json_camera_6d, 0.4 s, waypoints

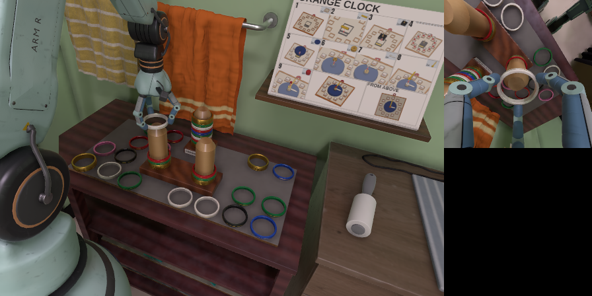R -192 -85 799, -9 79 61, -100 -9 -3, 68, tips 0 -42 146, 37 21 146, -36 21 146. Base. Camera 1411, 8 -78 -62
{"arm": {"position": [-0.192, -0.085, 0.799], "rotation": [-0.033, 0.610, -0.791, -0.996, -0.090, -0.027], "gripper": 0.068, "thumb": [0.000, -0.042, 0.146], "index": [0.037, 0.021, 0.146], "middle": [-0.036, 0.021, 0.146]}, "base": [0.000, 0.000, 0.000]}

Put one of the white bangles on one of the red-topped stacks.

{"arm": {"position": [-0.195, -0.037, 0.842], "rotation": [-0.035, 0.615, -0.788, -0.996, -0.088, -0.024], "gripper": 0.053, "thumb": [0.000, -0.034, 0.145], "index": [0.026, 0.015, 0.144], "middle": [-0.026, 0.015, 0.144]}, "base": [0.000, 0.000, 0.000]}
